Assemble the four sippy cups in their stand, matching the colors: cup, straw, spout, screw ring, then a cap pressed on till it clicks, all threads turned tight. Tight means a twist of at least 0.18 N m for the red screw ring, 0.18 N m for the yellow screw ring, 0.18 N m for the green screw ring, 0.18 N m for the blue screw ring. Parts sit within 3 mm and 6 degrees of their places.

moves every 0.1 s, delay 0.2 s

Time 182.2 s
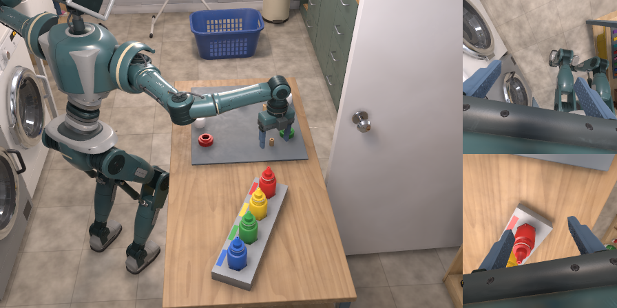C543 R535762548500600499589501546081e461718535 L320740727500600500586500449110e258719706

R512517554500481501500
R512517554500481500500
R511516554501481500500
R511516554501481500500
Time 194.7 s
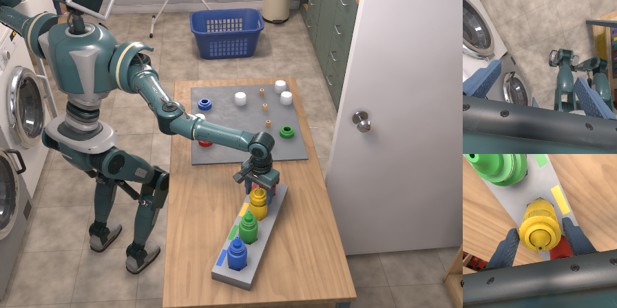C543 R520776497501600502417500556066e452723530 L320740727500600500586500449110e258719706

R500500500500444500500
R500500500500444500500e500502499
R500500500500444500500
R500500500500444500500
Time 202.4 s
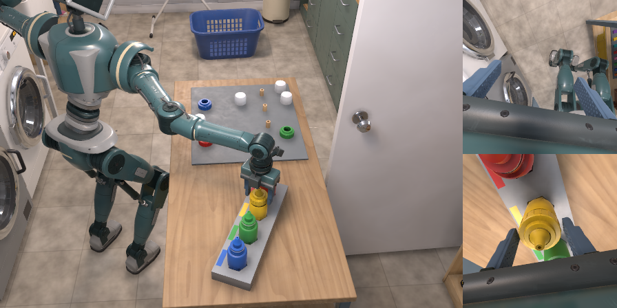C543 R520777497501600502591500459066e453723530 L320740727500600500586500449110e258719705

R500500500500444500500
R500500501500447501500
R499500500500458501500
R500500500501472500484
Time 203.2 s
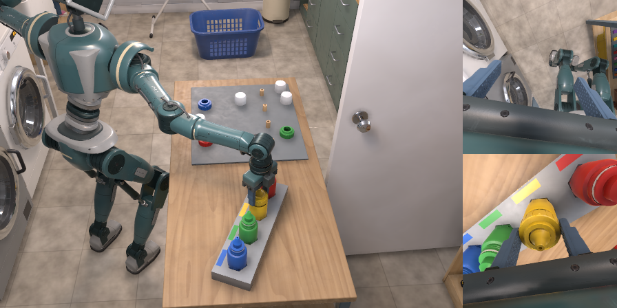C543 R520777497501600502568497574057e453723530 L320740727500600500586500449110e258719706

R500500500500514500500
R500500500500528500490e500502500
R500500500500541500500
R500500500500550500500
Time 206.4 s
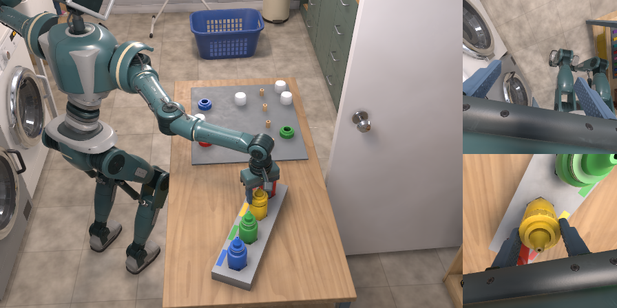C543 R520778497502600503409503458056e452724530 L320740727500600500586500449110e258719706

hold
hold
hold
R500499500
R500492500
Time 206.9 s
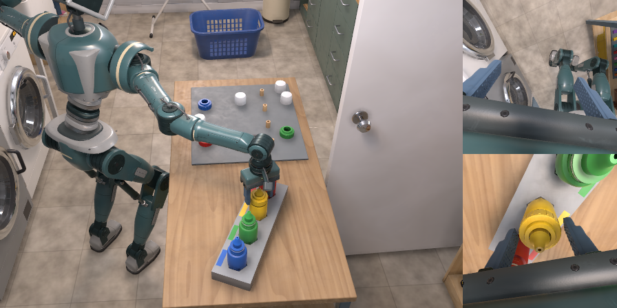C543 R520778497502600503409503459069e452724530 L320740727500600500586500449110e258719706

R500483501500499500512
R501472502500493500500
R501466504500486501500
R504470513500482501500
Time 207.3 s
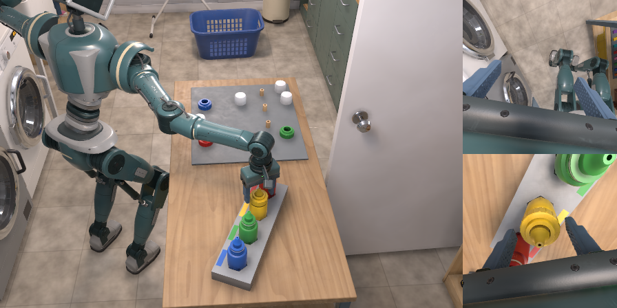C543 R520774497502600503409503458078e452722530 L320740727500600500586500449110e258719706

R507479524500481500500
R511490536500481500500
R513497545500481501500
R516501551500481501500
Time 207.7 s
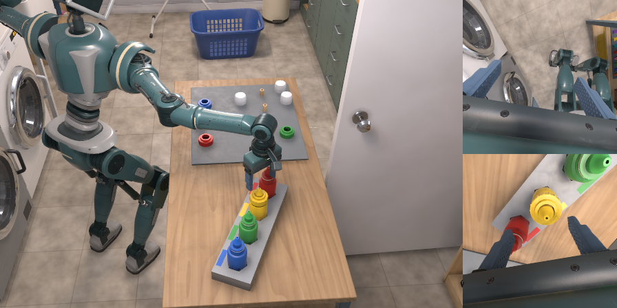C543 R522762502501600502422502438081e453716530 L320740727500600500586500449110e258719706

R516501552500481500500e507504503
R515501552500481500500e510505505
R516501552500481500500e514503508
R516503552500481500500e517503510
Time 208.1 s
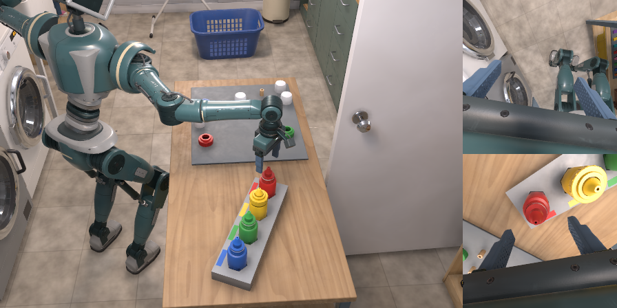C543 R528761522500600502442501418081e454716531 L320740727500600500586500449110e258719706

R515505552500481500500
R515511550500481500500
R515517549501481500500
R514521548501481501500
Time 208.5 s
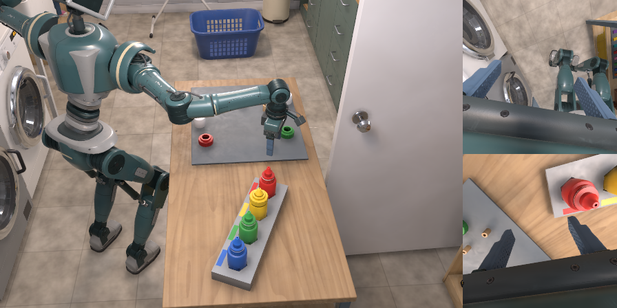C543 R534762544500600501467501406081e460717535 L320740727500600500586500449110e258719706

R514523547500481500500
R514523547500481500500
R514523547500481500500
R514523547500482500500
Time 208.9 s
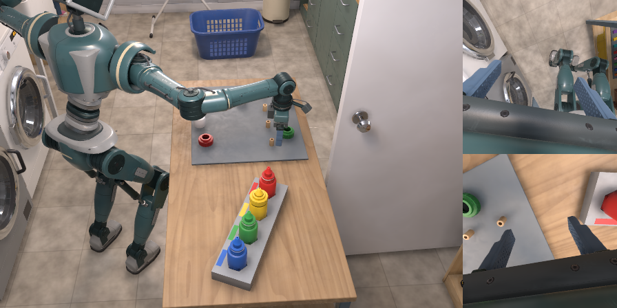C543 R541770565499600501495501400081e469718542 L320740727500600500586500449110e258719706

R514523547500482500500
R514522546500481500500
R513522545500481500500
R512520540500481500500
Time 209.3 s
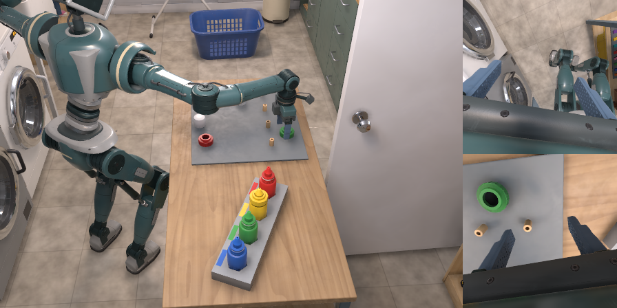C543 R547780585499600501522501402081e479721552 L320740727500600500586500449110e258719706

R510517533500481499500
R507512523500481499500
R504507514500482500500
R502503507500488500500
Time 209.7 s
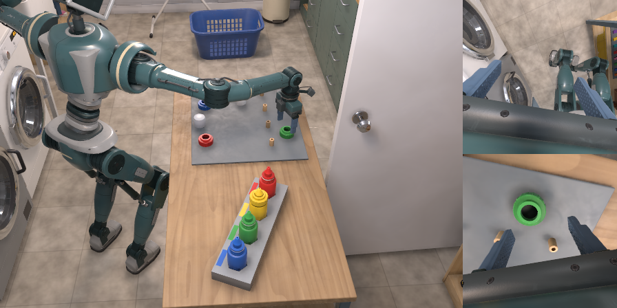C543 R552788602499600500548500412081e487725565 L320740727500600500586500449110e258719706

hold
R500500500
hold
R500501499
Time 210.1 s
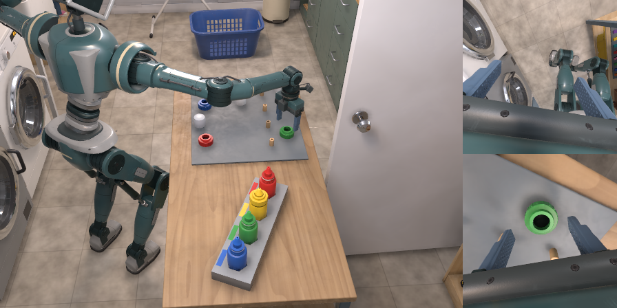C543 R553790606500600500563500422081e488726568 L320740727500600500586500449110e258719706

R501506499
R501513499
R501520499
R501523499500500500483
R500520499
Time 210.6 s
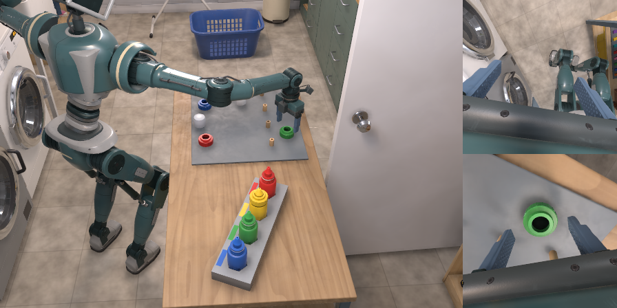C543 R553793606500600500563500422081e488727568 L320740727500600500586500449110e258719706

R500514500501500500473
hold
R500501500500500500500
hold
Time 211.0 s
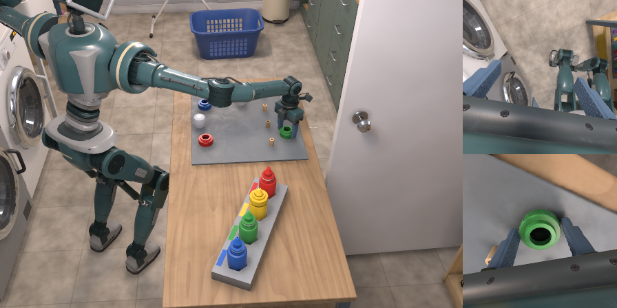C543 R553801605500600500563500422060e489729570 L320740727500600500586500449110e258719706

hold
hold
R500500500500500500490
hold
hold
R500500501
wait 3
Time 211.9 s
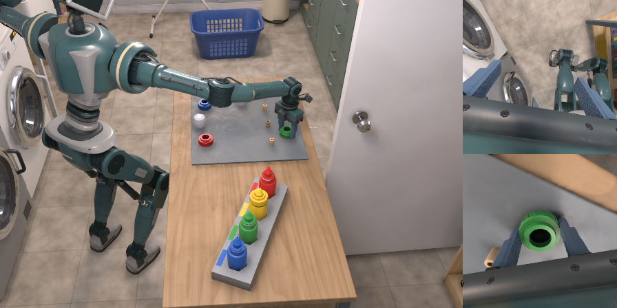C543 R553801605500600500563500422055e489729570 L320740727500600500586500449110e258719706

R500492500
R500483500
R501473499
R501465500
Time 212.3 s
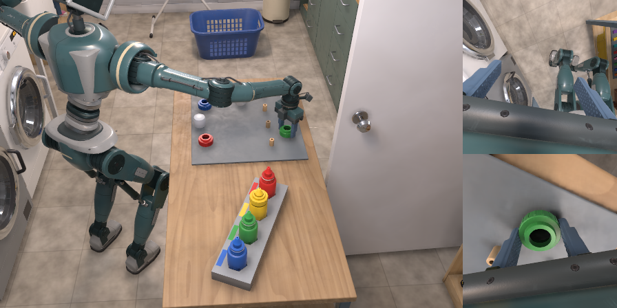C543 R553799606500600500563500422055e489729570 L320740727500600500586500449110e258719706

R500457500
R500453500
R500452500500501500500
R500454501
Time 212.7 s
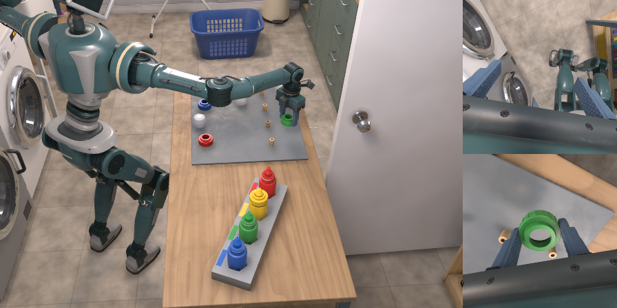C543 R553784606500600500563500422055e488726568 L320740727500600500586500449110e258719706

R500460501
R500468500
R500478500
R501487500
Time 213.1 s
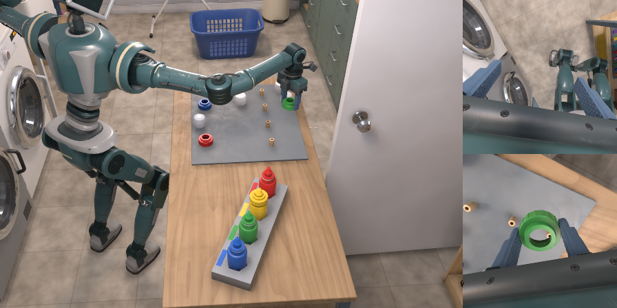C543 R553765606500600501563500422055e489724569 L320740727500600500586500449110e258719706

R500494501
R500498500
hold
hold
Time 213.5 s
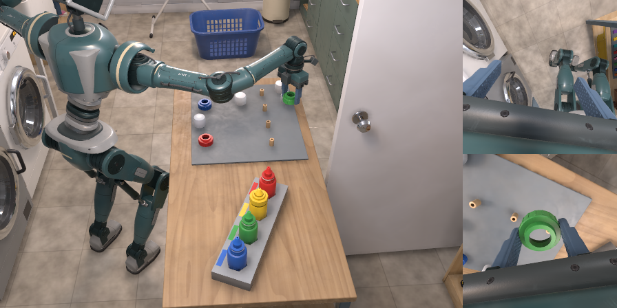C543 R553760606500600500563500422055e489723570 L320740727500600500586500449110e258719706

B500500499
B496498492
B488494478
B479489461
B472485447
